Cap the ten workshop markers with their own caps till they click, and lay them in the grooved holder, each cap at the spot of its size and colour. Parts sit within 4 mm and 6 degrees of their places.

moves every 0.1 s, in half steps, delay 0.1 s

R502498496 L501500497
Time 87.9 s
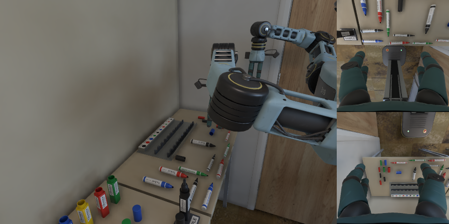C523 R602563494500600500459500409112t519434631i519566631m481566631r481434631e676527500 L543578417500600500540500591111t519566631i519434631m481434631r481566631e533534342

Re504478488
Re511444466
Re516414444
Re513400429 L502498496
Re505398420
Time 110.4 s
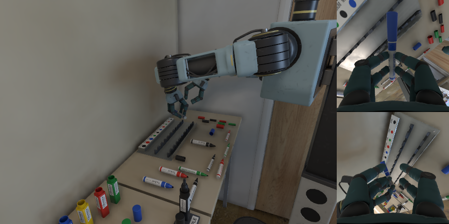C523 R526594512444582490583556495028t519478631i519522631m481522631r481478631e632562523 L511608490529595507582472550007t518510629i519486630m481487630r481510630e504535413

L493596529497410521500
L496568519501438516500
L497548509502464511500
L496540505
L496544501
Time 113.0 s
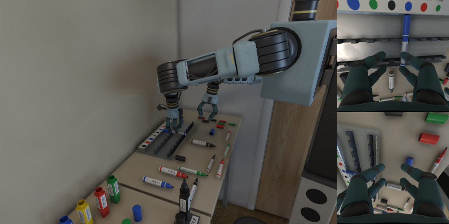C523 R550621506484599497594514470032t519476631i519524631m481524631r481476631e634566520 L503624483506599513541486590029t518523631i519477631m481477631r481523631e502538406

R531530489504510481500 L451496302489498502500
R514512496502504492500 L450502301488498503500
L450508301488498503500
L450516301488498503500
L451520305489498505500
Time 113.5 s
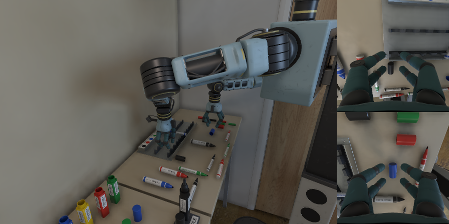C523 R557629504500600500592500461032t519476631i519524631m481524631r481476631e633568517 L493624445503600507540492591029t518523631i519477631m481477631r481523631e496531374

L454524310491498504500
L461522339491498504500
L472518377
L484512424
L492506462
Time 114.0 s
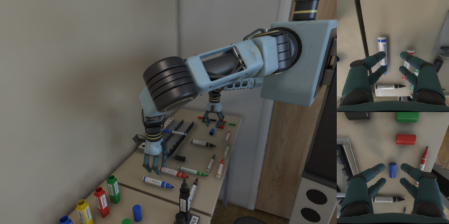C523 R557629504500600500592500461032t519476631i519524631m481524631r481476631e633568517 L484628409501600502539498592029t518523631i519477631m481477631r481523631e503528350

hold
L501498497498500501500
hold
hold
hold
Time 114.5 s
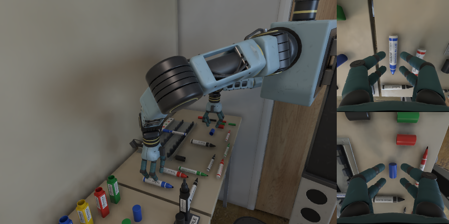C523 R557629504500600500592500461032t519476631i519524631m481524631r481476631e633568517 L482629404500600500539500592029t518523631i519477631m481477631r481523631e504527347

hold
L504498502
R504500502
L504498502
hold
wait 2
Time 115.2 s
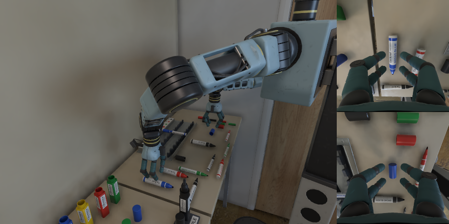C523 R558629504500600500592500461032t519476631i519524631m481524631r481476631e633568517 L483629405500600500538500592029t518523631i519477631m481477631r481523631e504527347

R503508501 L503508501
R501518502 L503518501
R501540502 L503540501
R501556502t500505500i500495500m500496500r500505500 L503554501t500496500i500505500m500505500r500495500e484514534
R500556500 L503554501e486518533
R500542500t500505500m500496500r500505500 L503540501t500496500i500505500
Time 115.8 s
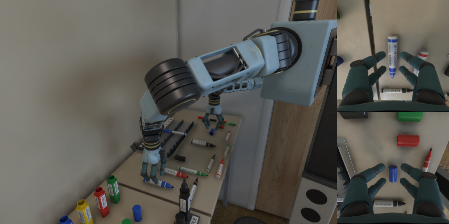C523 R557634505500600500592500461030t519477631i519523631m481524631r481477631e633569516 L483634405500600500538500592027t518522631i519478631m481478631r481522631e503529350

R503522501t500506500i500495500m500496500r500505500 L502522499t500496500i500505500m500505500r500495500
Rt500505500i500495500m500496500r500505500 Lt500496500i500505500m500504500r500495500
R504502499t500506500m500496500r500505500 Lt501500500i500501500m500501500r500499500
Rt500506500i500495500m500501500r500500499 Lt500484493i500526487m500525488r500475488
Rt500506500i500495500m500501500r500500499 Lt500469481i500545466m500544467r500456467
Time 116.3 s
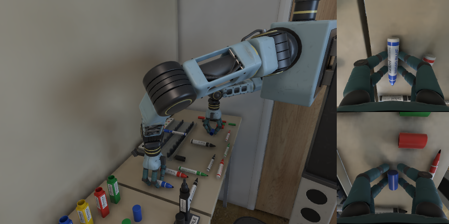C523 R557640505500600500592500461014t519486631i519516631m481519631r481482632e632571515 L483639405500600500538500592018t519518631i519483632m481482631r481517631e502531353

Rt500506500 Lt500460470i500552446m500551447r500448446
Rt500506500i500495500 L503490501t500462471r500449447
Ri500495500 L503476501t500463472m500550448r500450448
Rr500499500 L504452502t500463473
Ri500495500 L507432507500496500500
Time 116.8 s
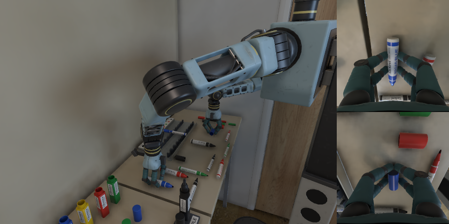C523 R557640505500600500592500461000t519495631i519510631m481520631r481482631e632571515 L483639405500600500538500592013t519515629i519485631m481485630r481515630e502531353

Rt500503499i500498499m500497499r500502500 L522432526498480497500
Rt500505498i500495498m500494499r500506499 L541448555497462492500
L566470593494436487500
R501498502m500495499 L586486628492414484500e463516596
R501490502 L602494648487400484500
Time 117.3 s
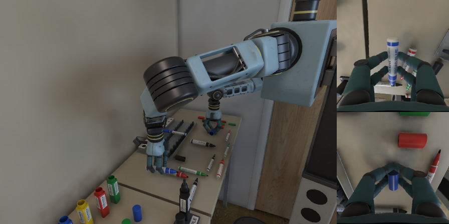C523 R557640505500600500592500461000t519496631i519508631m481519631r481483631e632571515 L488628412503600499522500598013t519515629i519485631m481485630r481515630e502528352

R501478502 L611498657485394484500
R501454502 L614498659480390484500
R499434503501498504500 L616498661479390483500
R484434515504494514500 L616498665476390485500
R465448528509488528500t500503498 L617498670474392486500e533542663
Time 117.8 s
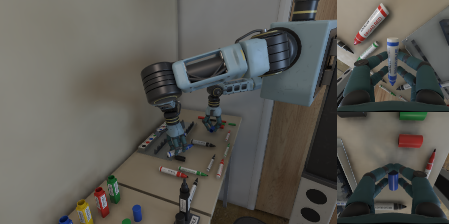C523 R557634505499600500592501462000t519496631i519508631m481518631r481483631e633569516 L509627443517598495452513587013t519515629i519485631m481485630r481515630e496535379

R442470536513482542500 L614498676471398488500e554538673
R429486537516480549500 L606498672472408490500
R438496529514482543500i500496498 L584498639478430493500
R454498518512488533500 L557498594488454496500
R476498507 L529498548496476498500
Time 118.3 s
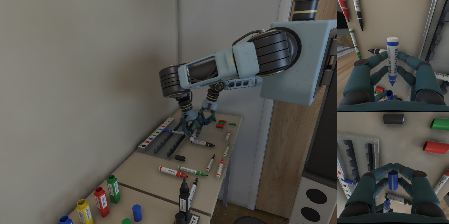C523 R546627512474596506592526473000t519496631i519508631m481518631r481483631e636567519 L531627477530595491411531534013t519515629i519485631m481485630r481515630e506543413

Rt500503499
hold
Lt499464474i500551445m500550447
hold
R502500499
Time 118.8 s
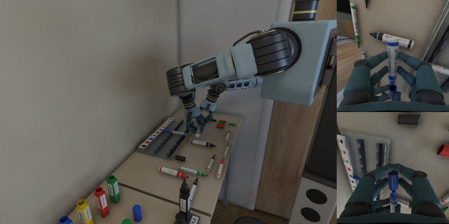C523 R542627513467594509591534476000t519496631i519508631m481518631r481483631e636567519 L534627483532595492409533524013t519515629i519485631m481485630r481515630e510544418

hold
Rt500502498
R499500496i500497498 L498500494
Rt500502499
hold
hold
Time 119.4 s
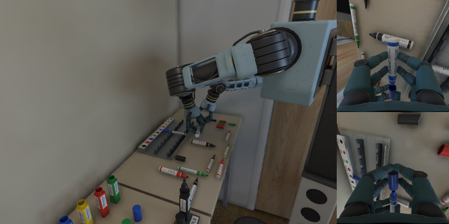C523 R542627513467594509591534476000t519495630i519508630m481518631r481483631e636568519 L534627483531595492408532524013t518515629i519485631m481485630r481515630e510544418

hold
R501498497 L502498499
R501498494 L503498501500498500500
R500498488 L504498507
R498498482 L506498513
R496498479498498501500 L508498519
R495498477497498502500 L506498520
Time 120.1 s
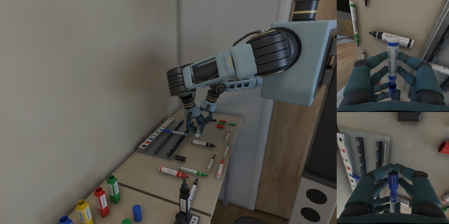C523 R542627511467594509591534476000t519496631i519509630m481518631r481483631e636568518 L534627485532595492408533523013t518515629i519485631m481485630r481514630e511544418

R496500479494498502500 L507498517
R497500481494498502500 L505498516
R497500481 L507498517
R496498479 L508498519
R496498479 L507498517t501464475
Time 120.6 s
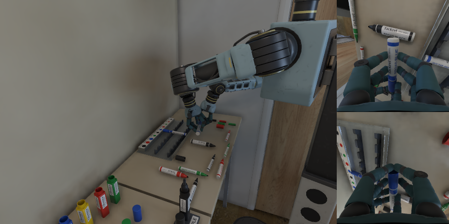C523 R541627507466594505591535476000t519496631i519509630m481518631r481483631e635569518 L535627488532595492408533523013t518515629i519485631m481485630r481514630e514545422

R495498477t500505498i500492497m500491497r500509497 L507498517
Rt499508496i500487494m500487495r500513495 Lt500463473i500550447m500550448
L505498511
R496496483 L505496504503498501500
R499496491 L502496496
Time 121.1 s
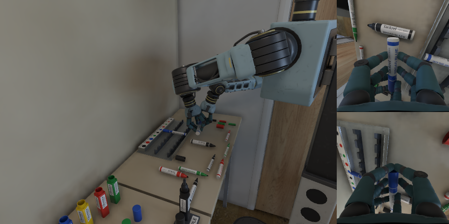C523 R541628507466594506591534476000t520496630i519508630m481518631r481483631e635569517 L535628489531595491408533523013t519515629i519485631m481485630r481514630e515545424

R502496499t499508497i500487495 L501496490
R503496505 L500498486
R504498507 L498498487
Rt500507497i500489495m500490496r500510496
Rt500508497i500488495m500488496r500511496
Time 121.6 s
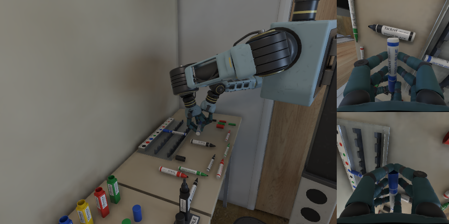C523 R541627507465594504591535476000t519497631i519508631m481518631r481483631e635569518 L535627488531595493408532523013t518515629i519485631m481485630r481514630e513545422

Rt500508496i500487494r500512495
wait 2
R507494514t500505497i500490495m500490496r500510496
R512488526t500499499i500496498m500492498r500507498
R519470533t500484500i500511500m500504500r500496500
R526458533500502500500t500480500i500517500m500506500r500493500 L497500492498498501500
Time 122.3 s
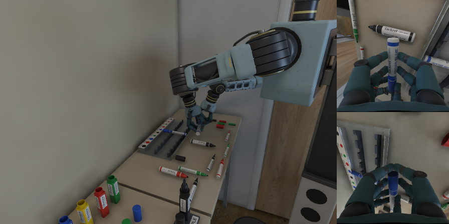C523 R542627509465594504591535476000t519496631i519508631m481518631r481483631e636568518 L535627488531595493408532523013t518515629i519485631m481485630r481514630e513545421

R530458523496512498500m500507500r500493500 L488500489496486505500
R531470511489530495500i500509500m500505500r500495500 L473500484494470509500
R541486504479560490500m500502500r500498500 L442498471491440515500
R552496502471586485500 L413498459488412522500
R563504501466608482500 L392498449486390526500
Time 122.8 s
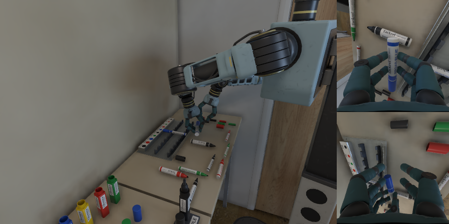C523 R548621514468595505587531462031t519476631i519523631m481524631r481476631e641566521 L531627486528596494405529509013t518515629i519485631m481485630r481514630e510544419

R569510503467620479500e525526472 L384500444489378527500
R573516502470628479500 L382498444492372524500
R574522504475630476500 L384500444497374521500
R573528502479632475500 L397498453499388517500
R572532503483628475500 L417502461502410513500
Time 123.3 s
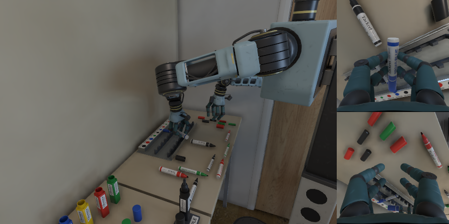C523 R561623514484599502532507406032t519476631i519524631m481524631r481476631e647570516 L508627476512599504427511433013t518515629i519485631m481485630r481514630e501539405

R562532503488610479500 L447512475503442508500
R550526503493588483500 L470524487503468505500
R532516501498556489500 L487540494
R516508499500530493500 L493546500t501470481i500545464m500544465r500457465
L496540501t500489495i500519492m500518492r500482492
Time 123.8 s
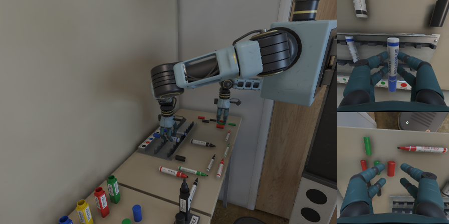C523 R573629515499600500461499408032t519476631i519524631m481524631r481476631e651574510 L496631471503600509460509409013t518515629i519485631m481485630r481514630e499539399

L498528501t500501500i500499500m500499500r500501500
R502500499 L500514500t499503500i500497500m500497500r500503500
Lt500504500i500496500m500496500r500504500
hold
hold
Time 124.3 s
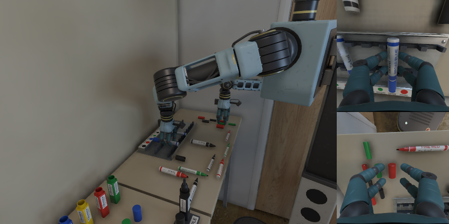C523 R574629515500600500456500410032t519476631i519524631m481524631r481476631e650575509 L495637471503600509460509409020t518518629i519481631m481481631r481518630e501542401

Lt500501501i500497500m500498500r500503500
Lt500502501i500497500m500498500
Lt500502501m500498500r500503501
Lt500502501
hold
Lm500499500
L502498499
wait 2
R502506499 L502484499
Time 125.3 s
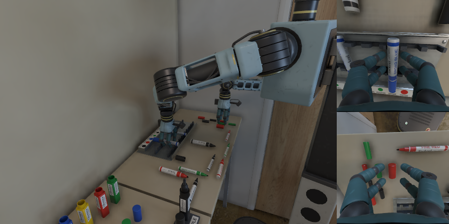C523 R574629515500600500457500410032t519476631i519524631m481524631r481476631e650575509 L495637471503600509460509409029t518523631i519477631m481477631r481523631e501542401

R502518499 L502468496
R502540499 L500444493
R501556497t500504500i500496500m500496500r500504500 L500432488498506501500
R502554496 L498440479499524503500e483464478
R503540498t500504500i500496500m500496500r500504500 L502460470498546504500e486470476
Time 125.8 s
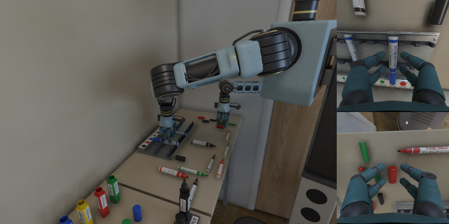C523 R574636515500600500457500410029t519478631i519522631m481523631r481477631e650575508 L495628470502600509459509409029t518523631i519477631m481477631r481523631e499539398

R503522501t500504500i500496500m500496500r500504500 L504480452499578506500e487474466
Rt500504500i500496500m500496500r500504500 L504488440498604508500
R501502502t500504500i500496500m500496500r500504500 L506490429499622510500
Rt500504500i500496500m500501500r500501500 L505492425499630510500
Rt500504500i500496500m500501500r500499500 L506494422499634510500
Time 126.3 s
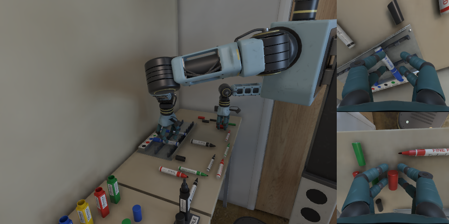C523 R574640515500600500457500410017t519484631i519517631m481519631r481482631e650576507 L496624460502600507414505450029t518523631i519477631m481477631r481523631e496533390

Rt500504500i500496500 L504496423498636508500
Rt500504500i500496500 L505498425498636508500e496478447
Rt500504500i500496500 L505502425497634507500
Rt500504500i500496500 L505504425497634507500
Rt500504500i500496500 L505508425497634507500
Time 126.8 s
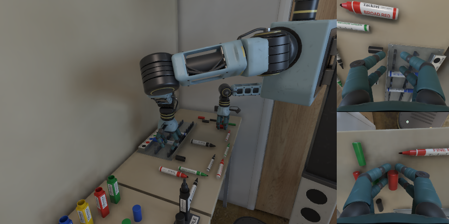C523 R574640516500600500457500410005t519490631i519511631m481520631r481481631e650576507 L497624444501600505409499541029t518523631i519477631m481477631r481523631e495529378

Rt500504500i500496500 L505510425497636507500
Rt500504500i500496500 L505514425497636507500e506490455
Rt500501499i500498499m500496499r500503499 L507516423496636505500e509492451
R502498499t500504498i500493497m500491498r500509498 L507518426496634505500e512500449
R502490499t500502500i500496500m500495500r500505500 L505516432497624502500e512502453
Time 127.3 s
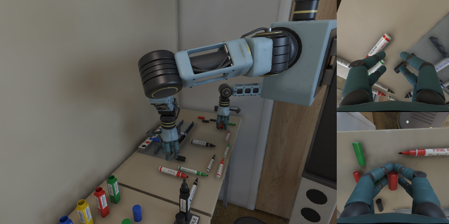C523 R574640515500600500457500410000t519494631i519507631m481519631r481481631e650576507 L497626429501600502480498598029t518523631i519477631m481477631r481523631e496526367

R502476499t500501500i500497499m500498499r500502499 L505516439497610502500e513504458
R502452499t500502499i500496498m500496498r500504498 L504510455498580501500e511504466
R502434499m500496498r500504498 L503506472498550501500e509508477
R503436501i500496498 L503502486
R502450499
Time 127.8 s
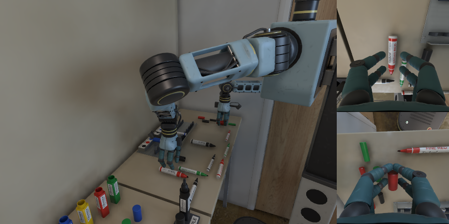C523 R574632515500600500457500410000t519494631i519507631m481518631r481482631e650575509 L498629419500600501542499591029t518523631i519477631m481477631r481523631e499527358

R503472501e499490513
hold
hold
R502498499
hold
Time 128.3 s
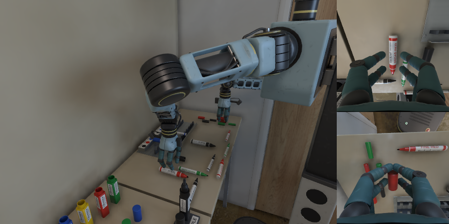C523 R574627515500600500457500410000t519494630i519507630m481518631r481482631e651574511 L498629419500600500543500590029t518523631i519477631m481477631r481523631e499528358

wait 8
Ri500497498
hold
hold
Ri500497499
hold
hold
hold
hold
hold
hold
Ri500496498
hold
hold
Ri500496499
hold
R498498494i500497499 L502506499
R497498488498498501500 L502514499
R487498466497494499500 L502534499
R479500442496490501500e477502501 L502554499t500497500i500504500m500503500r500496500
R468500418494486502500e466506499 L502556499t500495500i500505500m500504500r500495500
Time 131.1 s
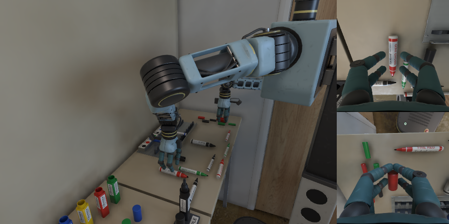C523 R573627512500600499458499409000t519494630i519507631m481518631r481482631e650574510 L498632419500600500543500590029t518523631i519477631m481477631r481523631e499528359

R463498404493484500500e458506499 L502546499i500505500m500504500r500495500
R461498397491482501500e450506497 L502526499t500495500i500505500m500504500r500495500
R461498394491480501500e446510490 Lt500495500i500505500m500504500r500495500
R460498392491480501500e443512482 Lt501500500i500501500m500504500r500494500
R458498393491480501500e439508483 Lt500496499i500507498m500506499r500493498
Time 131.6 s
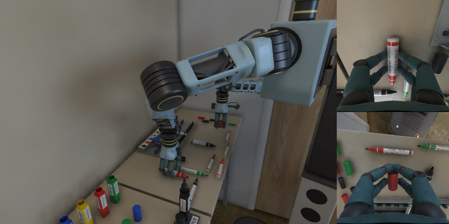C523 R565627493500600495469495405000t519494630i519507631m481518631r481482631e641575510 L498640419500600500543500590018t518517631i519482632m481482631r481517632e498532363

R458496393491480501500e436506482 Lt500478490i500533482m500531484r500468482
R458498393491480501500 Lt500464476i500549459m500548461r500452459
R458498393492482503500 L503492501t500460469i500552445m500551447r500449445
R458496393491482504500e435500471 L503480501
R461496394491482504500e432496470 L503456501t500462471r500450447
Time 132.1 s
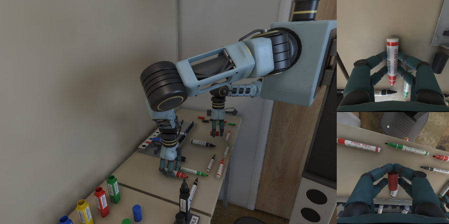C523 R556627471501599489482490402000t519494630i519507631m481518631r481482631e628577505 L498639419500600500543500590013t519514630i519484631m481484631r481514630e498532363

R461498394491480504500 L504436502503498501500i500552445
R460498395491482504500 L515432519514484500500
R457498394491482504500 L528442539529466497500
R452496398491482504500 L546462563548444493500
R450498406493482504500 L562480579562430488500
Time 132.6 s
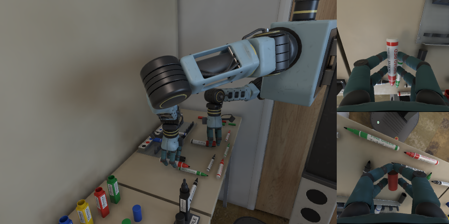C523 R547627449501599483496483401000t519494630i519507631m481518631r481482631e615577496 L500628423500600510533491594013t519514630i519484631m481484631r481514630e500528356

R457496428495486503500 L560490573558436486500
R470498450 L550496554543452486500
R483498475497496502500 L531496532527474490500
hold
hold
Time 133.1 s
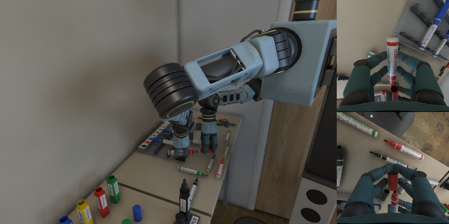C523 R540627437501598481504481402000t519494630i519507631m481518631r481482631e605575487 L509627435498592540497460592013t519514630i519484631m481484631r481514630e502531352

hold
hold
Lt500463472i500552444m500551447
hold
L504500499
R504498502
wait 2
